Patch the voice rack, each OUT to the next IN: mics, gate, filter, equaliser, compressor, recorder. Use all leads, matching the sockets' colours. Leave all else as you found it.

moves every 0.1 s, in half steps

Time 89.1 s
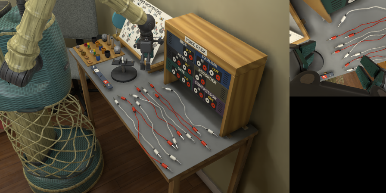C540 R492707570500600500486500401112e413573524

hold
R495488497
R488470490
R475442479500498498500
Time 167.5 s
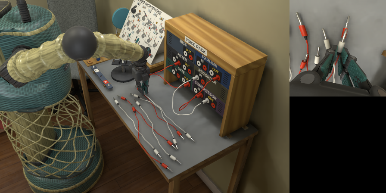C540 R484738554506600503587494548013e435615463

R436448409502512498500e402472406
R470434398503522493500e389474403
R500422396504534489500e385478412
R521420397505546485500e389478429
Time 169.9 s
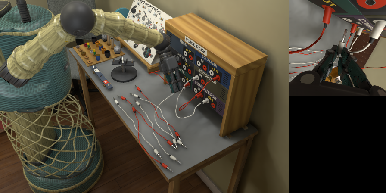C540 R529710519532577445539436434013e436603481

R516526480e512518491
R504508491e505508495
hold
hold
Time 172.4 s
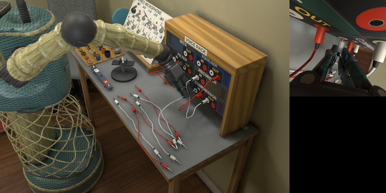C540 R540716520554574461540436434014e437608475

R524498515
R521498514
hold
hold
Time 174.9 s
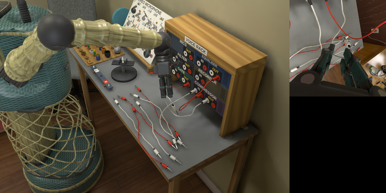C540 R515703505511592461486463408028e421603458

R481534447533574499500e480540435
R486546452534574495500e478542433
R492558461533572491500e476544436
R496576470529562490500e482546444
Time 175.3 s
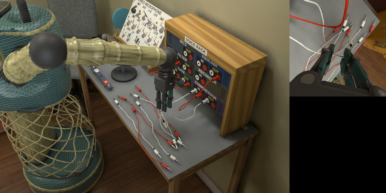C540 R511714493497599488432489428028e417612444

R497590478522550489500e490546455
R500580490512530491500e502536473
R500556498e510524490
R498528502
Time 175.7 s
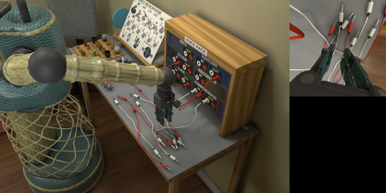C540 R511730490501600499416500446027e417620438

R500508502
hold
hold
R492500491502498500500
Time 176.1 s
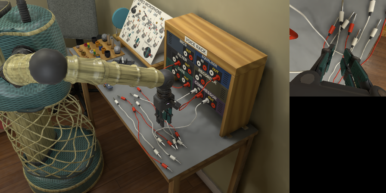C540 R511732490501600498416500446027e417620438

R481502479503498497500
R469506462505496497500
R463508453505494497500e446520448
R467506460503496497500
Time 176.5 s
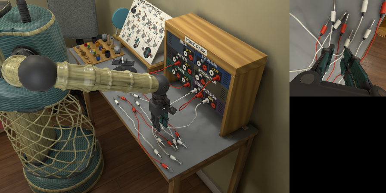C540 R505733483503600502418504443028e409623430

R478504472
R489500488500500500500
hold
hold
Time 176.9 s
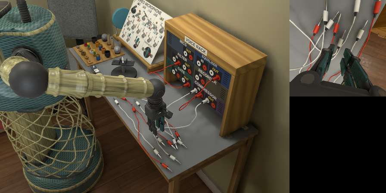C540 R502733479504600503418505443028e405624426

hold
R500518502500504500500
R501538504500508500500
R502550502500508500500e521518502
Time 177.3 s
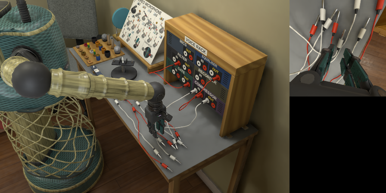C540 R503739479504600503416505446028e407624427

R502548502e518520500
R500538502e515516501
R500522502
R500510502
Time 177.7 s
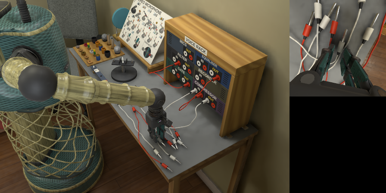C540 R503746479504600503416505447028e410628427

hold
hold
hold
R500498500500502500473
hold
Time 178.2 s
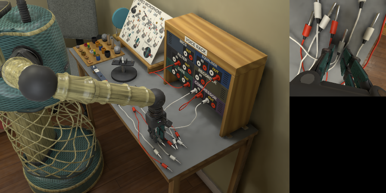C540 R503746479504600503415505447023e410628427

hold
hold
R498494502
R498484500
